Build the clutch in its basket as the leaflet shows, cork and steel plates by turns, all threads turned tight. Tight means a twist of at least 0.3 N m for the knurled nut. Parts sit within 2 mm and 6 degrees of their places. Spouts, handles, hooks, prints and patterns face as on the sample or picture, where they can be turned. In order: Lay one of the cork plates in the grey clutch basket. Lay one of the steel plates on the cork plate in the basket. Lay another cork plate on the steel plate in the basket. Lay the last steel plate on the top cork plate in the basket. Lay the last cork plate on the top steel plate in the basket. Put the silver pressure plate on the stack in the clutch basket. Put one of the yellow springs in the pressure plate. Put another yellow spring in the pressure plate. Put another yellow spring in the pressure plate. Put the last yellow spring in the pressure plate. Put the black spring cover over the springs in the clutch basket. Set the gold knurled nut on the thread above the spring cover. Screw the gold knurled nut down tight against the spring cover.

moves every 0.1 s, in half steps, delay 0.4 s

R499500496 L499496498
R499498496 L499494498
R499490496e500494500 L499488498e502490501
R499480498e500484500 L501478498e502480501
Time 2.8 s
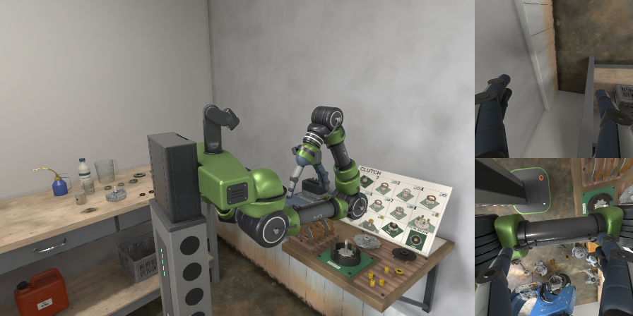C515 R552585473500600500588500548126t500425646i512574647m488574647e595609497 L501698703512588546415533459126t500575645i512426647m488426647e481670607

R499468498e500472500 L501466498e502466501
R499458498e500462500 L501456498e502456501
R499448496e500452500 L499446498e502448501
R499440496e500442500 L499436498e501444502
R499436496e500440500 L499432498e501442502
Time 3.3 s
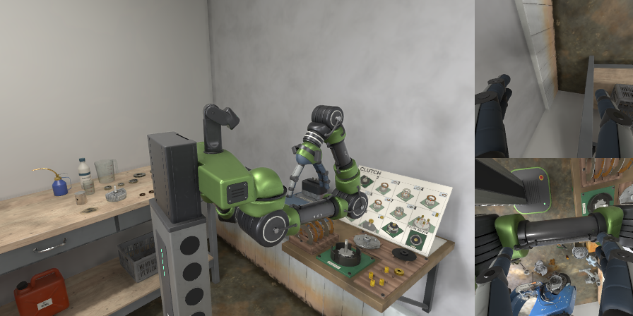C515 R552583473500600500588500548126t500425646i512574647m488574647e595606497 L501696703512588546415533459126t500575645i512426647m488426647e481667607

R499436498e500440500 L499434498e501442502
R499440498e500444500 L499440498e501442502
R499444498e500448500 L499442498e502444501
R499448496e500452500 L499446498e502446501
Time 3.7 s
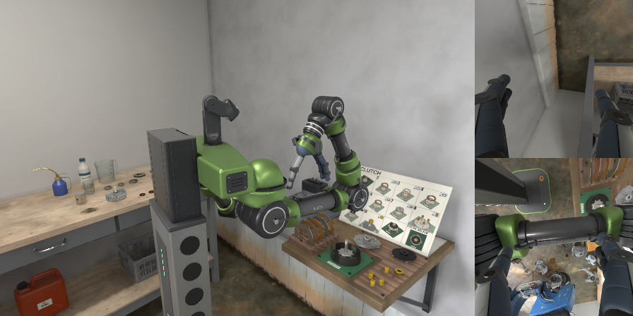C515 R552574473500600500588500548126t500425646i512574647m488574647e595597497 L501687703512588546415533459126t500575645i512426647m488426647e481659607

R499448496e500452500 L501444498e502446501
R499448496e500452500 L501446498e502446501
R499448496e500452500 L501446498e502446501
R499446498e500450500 L499444498e502446501
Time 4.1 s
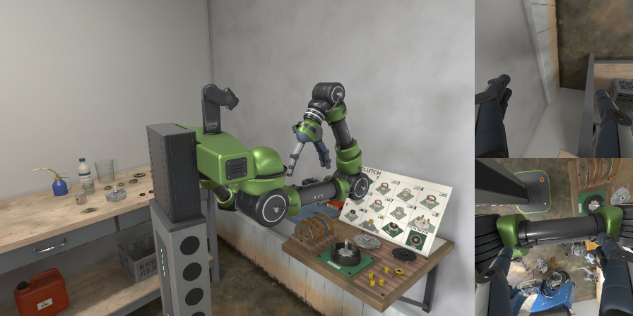C515 R552564473500600500588500548126t500425646i512574647m488574647e595587497 L501677703512588546415533459126t500575645i512426647m488426647e481649607

R499448498e500452500 L499446498e502446501
R499448498e500452500 L499446498e500446500
R499450496e500454500 L499448498e500446500
R499446496e500450500 L499444496e502446501
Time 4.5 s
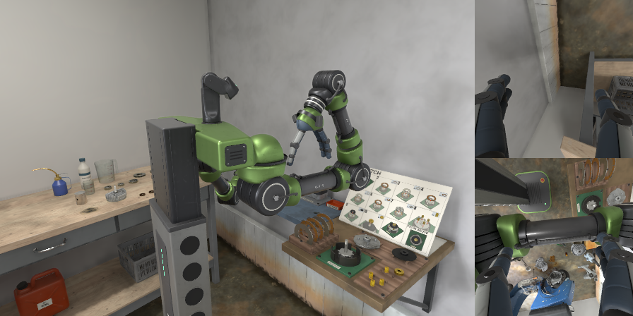C515 R552557473500600500588500548126t500425646i512574647m488574647e595580497 L501670703512588546415533459126t500575645i512426647m488426647e481643608

R499448496e500450500 L499444496e502446501
R499446496e500448500 L499442496e502446501
R499448496e500452500 L499446498e502446501
R499448496e500452500 L499446498e502446501
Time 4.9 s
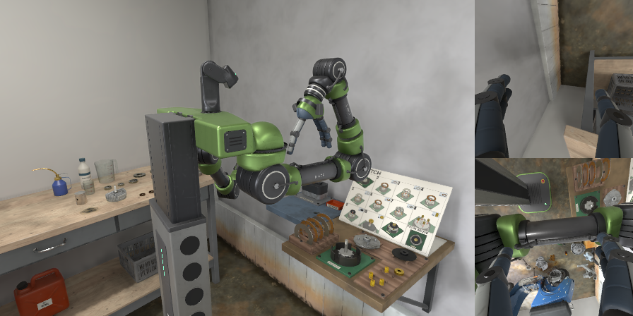C515 R552548473500600500588500548126t500425646i512574647m488574647e595572497 L501661703512588546415533459126t500575645i512426647m488426647e481634607

R499448496e500452500 L499446498e502446501
R499448498e500452500 L501446498e502446501
R499448498e500450500 L501444498e502446501
R499448498e500452500 L501446498e502446501
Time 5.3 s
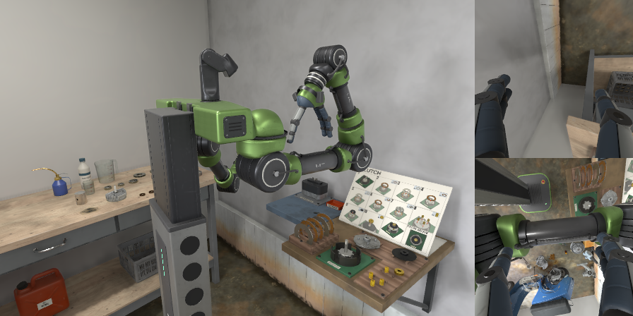C515 R552538473500600500588500548126t500425646i512574647m488574647e595561497 L501651703512588546415533459126t500575645i512426647m488426647e481623607

R499446496e500450500 L499444498e502446501
R497448495e500452500 L499446498e502446501
R497450495e500454500 L499448498e502446501
R497454495e500458500 L499452496e501448498
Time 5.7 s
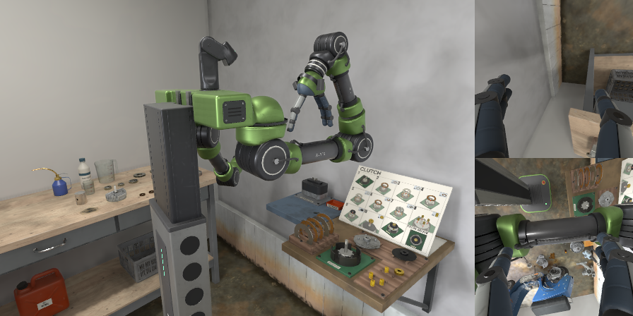C515 R552531473500600500588500548126t500425646i512574647m488574647e595555497 L501644703512588546415533459126t500575645i512426647m488426647e481617607

R499462496e498466499 L499460496e501452498
R499472496e498478499 L499470496e501464498
L499482498e502478501
hold
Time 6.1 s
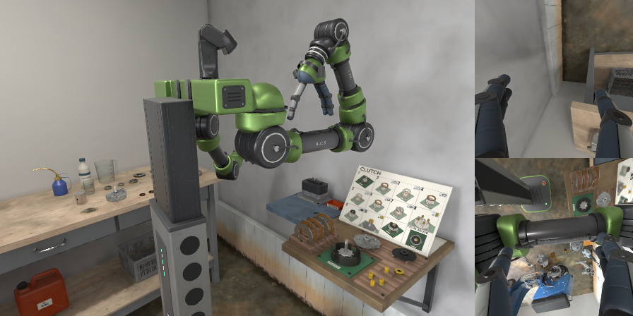C515 R552522473500600500588500548126t500425646i512574647m488574647e595546497 L501635703512588546415533459126t500575645i512426647m488426647e481608607

hold
hold
B498499497
B489493484
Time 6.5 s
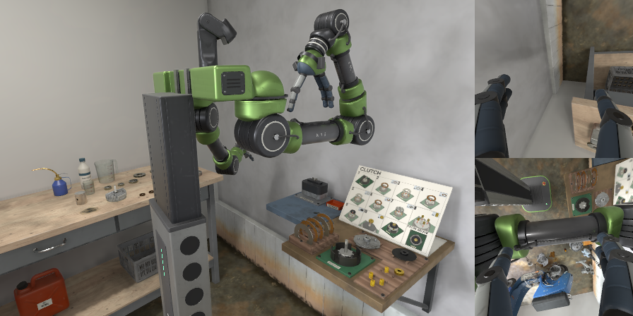C515 R552517473500600500588500548126t500425646i512574647m488574647e595541497 L501630703512588546415533459126t500575645i512426647m488426647e481602607

B476486467
B466481454
B465481453
B473485464
B486492482
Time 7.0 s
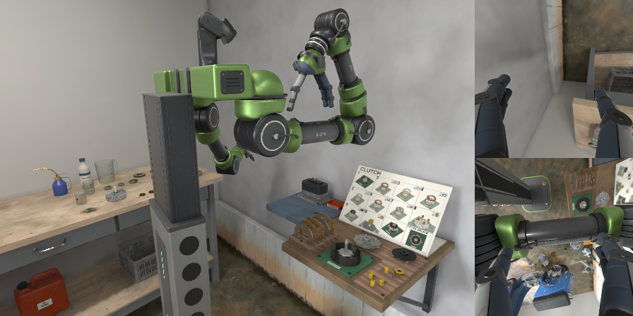C515 R551517470500600499589500546126t500425646i512574647m488574647e593540486 L506631701514588545414533462126t500575645i512426647m488426647e483602602

hold
hold
hold
L500496496
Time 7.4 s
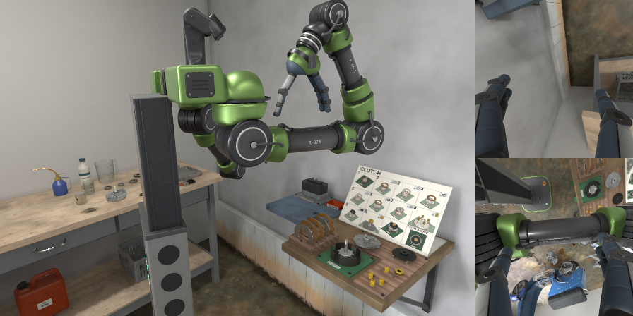C515 R539517444501600501594499535126t500425646i512574647m488574647e586540464 L520628680519587545410534472126t500575645i512426647m488426647e488602590

hold
hold
hold
hold
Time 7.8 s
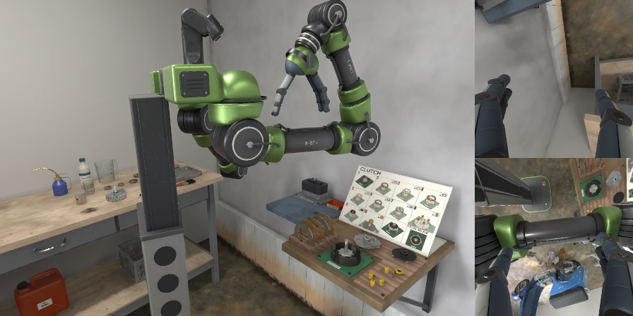C515 R541517449500600499594500535126t500425646i512574647m488574647e585541464 L523631683519588543410533472126t500575645i512426647m488426647e488601590

hold
hold
hold
hold
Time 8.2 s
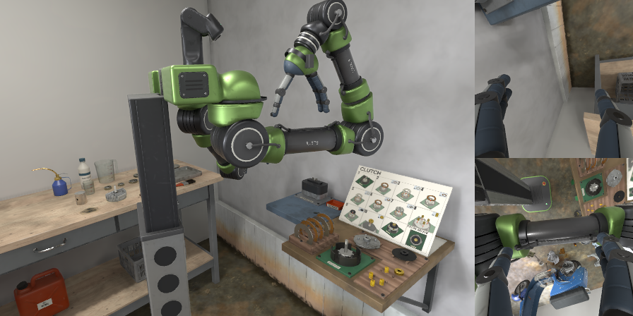C515 R539517445501600500594499535126t500425646i512574647m488574647e585541464 L522629680519588544410534472126t500575645i512426647m488426647e488602589

L503496488502506498500t500496500i500504500m500504500
L514500484504512496500t500488500i500512500m500512500
L536506468501524494500t500488500i500512500m500512500
L554510452495534493500t500489500i500511500m500511500
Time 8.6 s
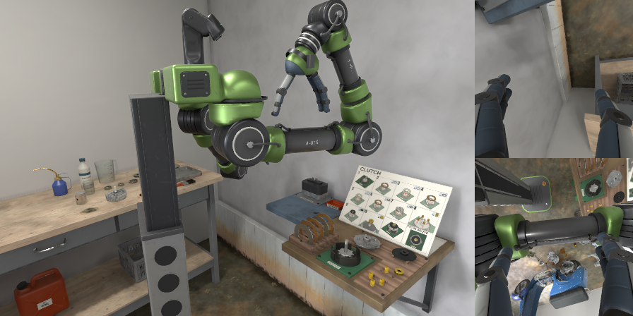C515 R540517447500600500594500535126t500425646i512574647m488574647e585541464 L522630682519588544410533472126t500575645i512426647m488426647e488602589

R500500498 L567512439493542493500t500489500i500511500m500511500
L574512432493546491500t500489500i500511500m500511500
L573512428495548491500t500489500i500511500m500511500
L571512426495550491500t500489500i500511500m500511500
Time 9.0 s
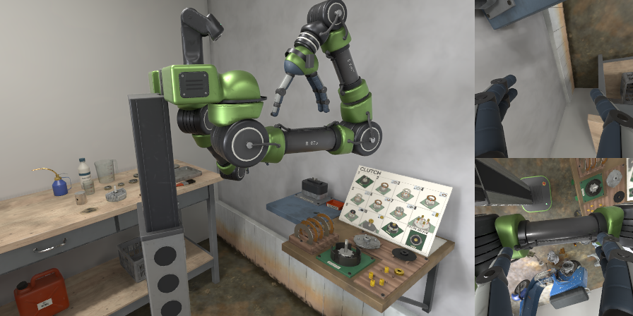C515 R539517447500600500594500535126t500425646i512574647m488574647e585541464 L526630679524587543409535480108t500563646i512438647m488438647e488604586

L567510425497550492500t500489500i500511500m500511500
L565508425497550490500t500489500i500511500m500511500
L561508423499550490500t500489500i500512500m500512500
L560506420499550492500t500488500i500512500m500512500
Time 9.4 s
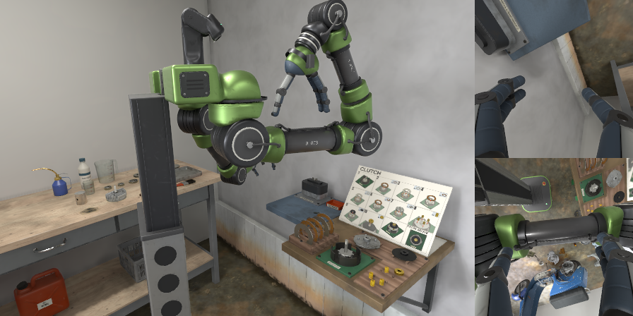C515 R540517447500600500594500535126t500425646i512574647m488574647e585541464 L537633669536587533408538499085t500552646i512449647m488449647e489607582

L554506418501550492500t500488500i500512500m500512500
L552504415501550492500t500487500i500513500m500513500
L546502415501550492500t500487500i500513500m500513500
L544500413501550492500t500493500i500506500m500506500
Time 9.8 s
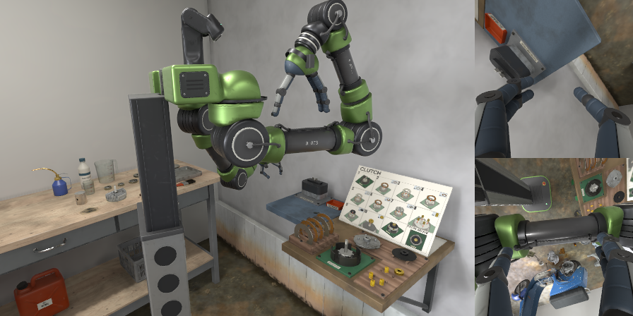C515 R540517447500600500594500535126t500425646i512574647m488574647e585541464 L549635655549585518414544528055t500537646i512465647m488465647e489611575

L540500414503550492500t500490497i500508498m500508498
L538500412503550490500t500496499i500504499m500504499
L534500413505550491500t500492497i500507498m500507498
L530498411505550491500t500484493i500513495m500513495
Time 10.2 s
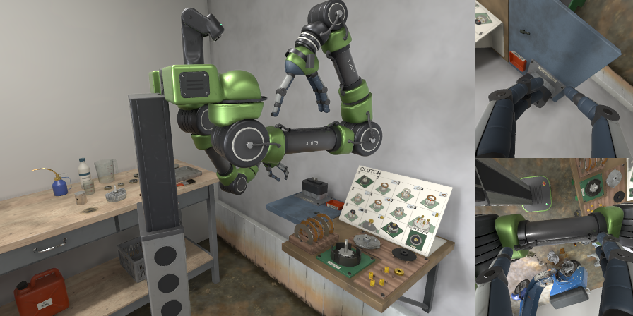C515 R540517447500600500594500535126t500425646i512574647m488574647e585541464 L558636641555583503428547551025t500521646i512479647m488479647e488614569

L526498410507550491500t500499500i500501500m500501500
L525496410507550491500t500494498i500505499m500505499
L520496412507550491500t500509504i500494503m500494503
L516494411509550491500t500507503i500496502m500496502
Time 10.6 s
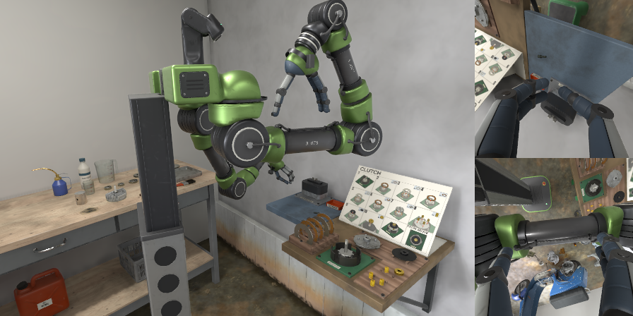C515 R540517447500600500594500535126t500425646i512574647m488574647e585541464 L564636629558581490445548568013t500515644i512485646m488485646e487617564

L512494413509550491500
L510494413511548491500
L508492412511548489500
L506492412511548489500
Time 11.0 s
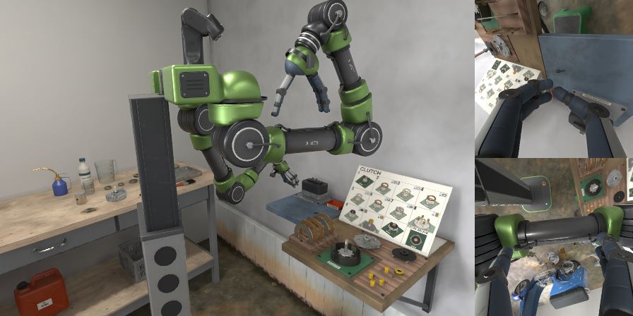C515 R540517446500600500594500535126t500425646i512574647m488574647e585541464 L569636614557579477469547582001t500508642i512490645m488490645e485619558

L504490414512548487500
L500490415514548487500
L498490417514548487500
L496490417514546487500
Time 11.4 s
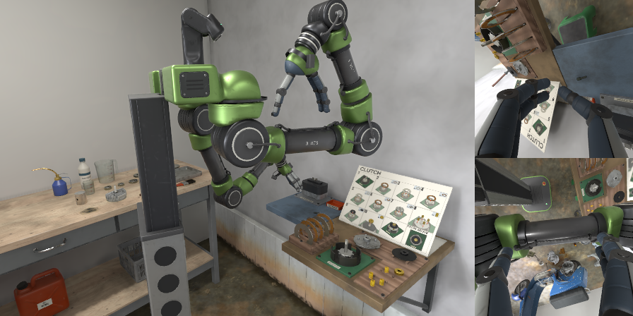C515 R540517446500600500594500535126t500425646i512574647m488574647e585541464 L571635599553578466495543590012t500515645i512486646m488486646e482622553

L493488419516546488500
L491488418516546486500
L489486420516546484500
L487486422516544484500
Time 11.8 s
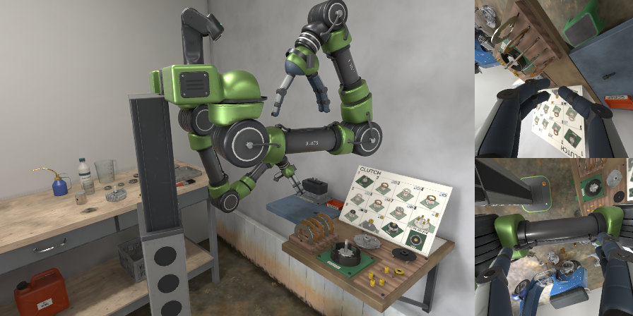C515 R540517446500600500594500535126t500425646i512574647m488574647e585541464 L571633583546578457526534590012t500515645i512486646m488486646e477624546

L487484422516544484500
L485486424518544482500
L482496425518544482500
L482512431518540482500
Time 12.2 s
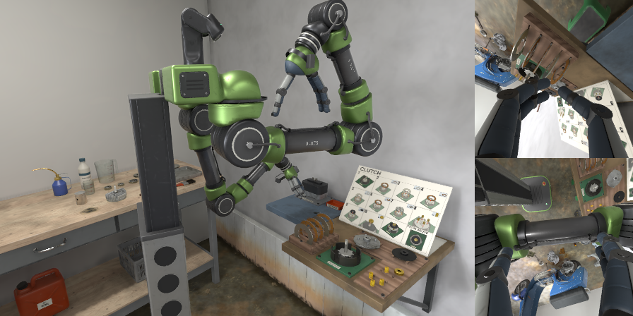C515 R540517446500600500594500535126t500425646i512574647m488574647e585541464 L570631570541578453551523583012t500515645i512486646m488486646e473625541

L484540444514532485500
L488566460509522489500
L493572477505514495500
L495564489502506496500
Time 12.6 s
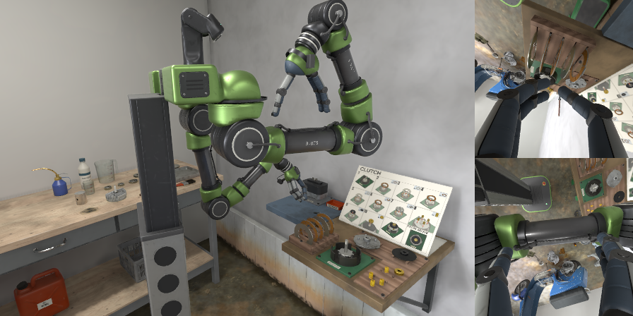C515 R540517446500600500594500535126t500425646i512574647m488574647e585541464 L568630558536580452572509569012t500515645i512486646m488486646e467627537

L498540496
hold
hold
hold
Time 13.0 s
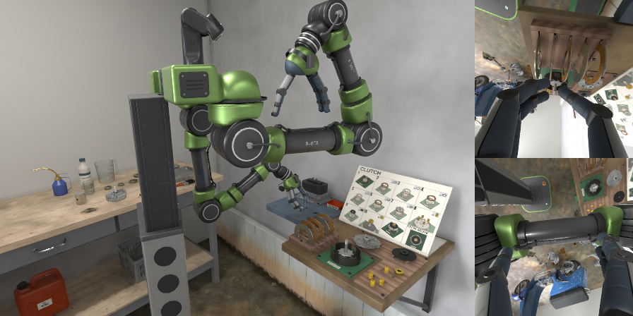C515 R540517446500600500594500535126t500425646i512574647m488574647e585541464 L566638551535580452580501559012t500515645i512486646m488486646e460627534

hold
hold
hold
hold
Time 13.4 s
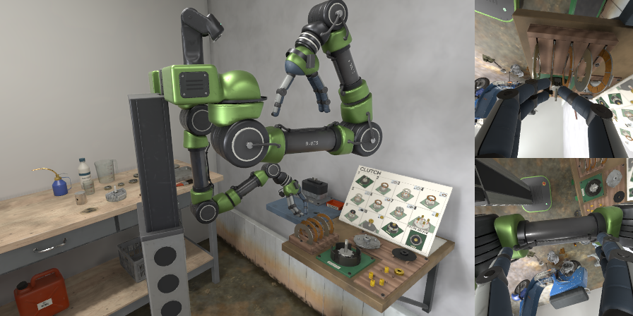C515 R540517446500600500594500535126t500425646i512574647m488574647e585541464 L566644551535580452581500559012t500515645i512486646m488486646e458627533

hold
hold
hold
L496498500
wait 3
L498510496
L499522492
L499536488
L500540486
L500542486
L499538488
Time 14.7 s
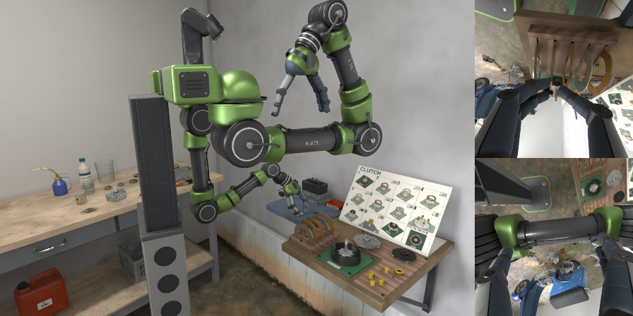C515 R540517446500600500594500535126t500425646i512574647m488574647e585541464 L566644551535580452581500559012t500515645i512486646m488486646e457627532

L499526492
hold
hold
Lt500497500i500503500m500503500
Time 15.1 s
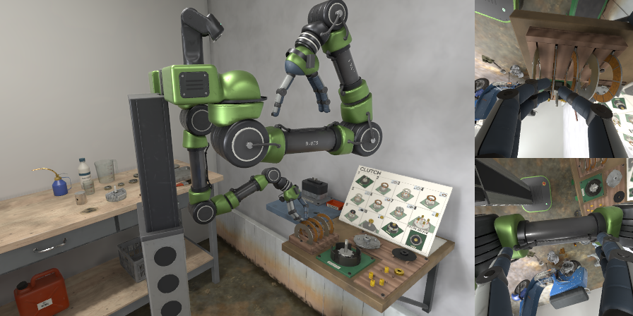C515 R540517446500600500594500535126t500425646i512574647m488574647e585541464 L566650549535580452581500559012t500515645i512486646m488486646e456627532

Lt500496500i500504500m500504500
Li500504500m500504500
Lt500496500i500504500m500504500
Lt500496500i500504500m500504500
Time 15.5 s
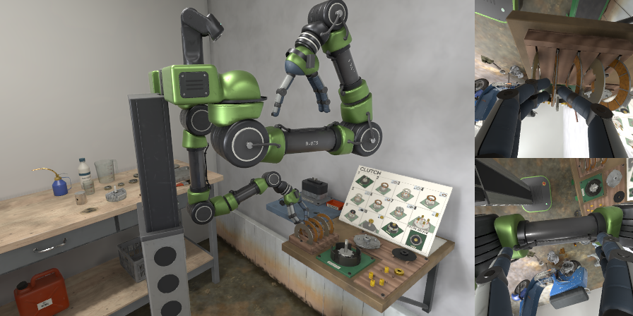C515 R540517446500600500594500535126t500425646i512574647m488574647e585541464 L566654548535580452581500559012t500515645i512486646m488486646e455627531

Lt500496500i500504500m500504500
Lt500501500i500501500m500501500
Lt500489494i500509496m500509496
Lt500477486i500518490m500518490
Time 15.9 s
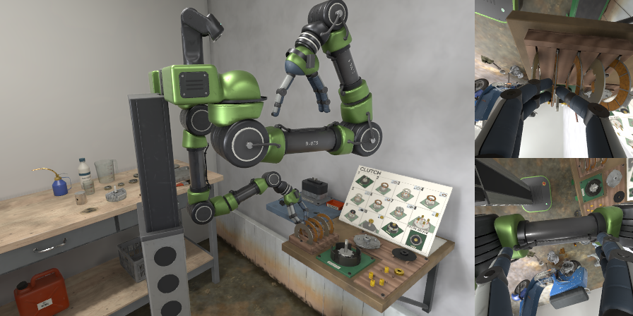C515 R540517446500600500594500535126t500425646i512574647m488574647e585541464 L566654548535580452581500559004t500511645i512490646m488490646e455627531

Lt500469479i500524486m500524486
Lt500471481
hold
hold
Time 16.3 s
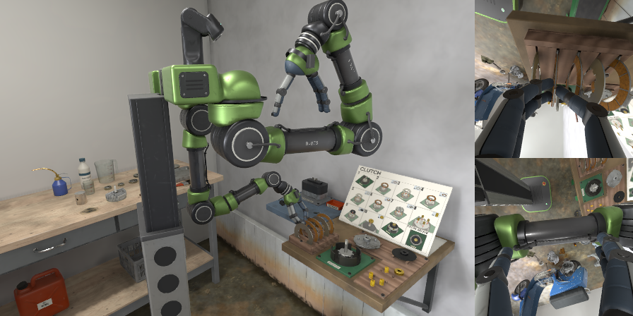C515 R540517446500600500594500535126t500425646i512574647m488574647e585541464 L566654548535580452581500559000t500510645i512492647m488492647e455627531

L498482500
L500462498
L502434496
L505412491
L510388483502500500500
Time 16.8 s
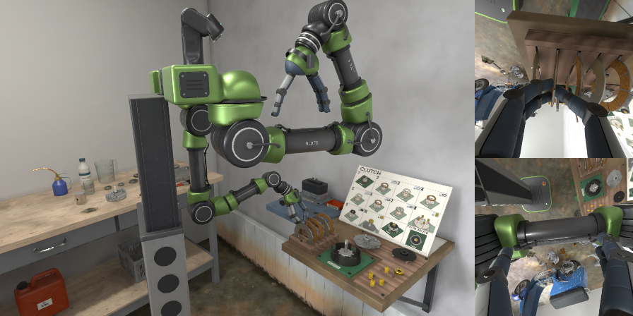C515 R540517446500600500594500535126t500425646i512574647m488574647e585541464 L566654548535580452581500559000t500508643i512493646m488493646e455627531

L515376474
L520378466494492499500
L522398462486484498500
L520432464478474495500
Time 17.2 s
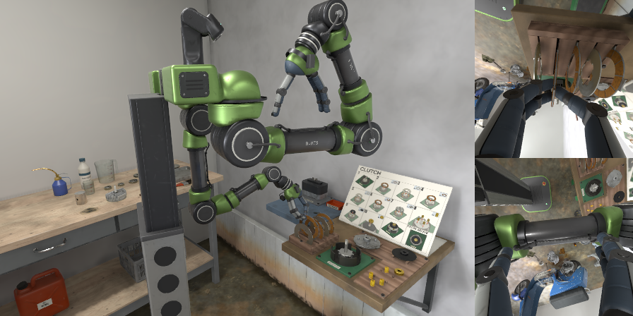C515 R540517446500600500594500535126t500425646i512574647m488574647e585541464 L567643547535580452581500559000t500507643i512493646m488493646e458627533

L516464468472468495500
L511490471469464492500t500473483i500524487m500524486
L509504475467460492500
L509510475467460492500
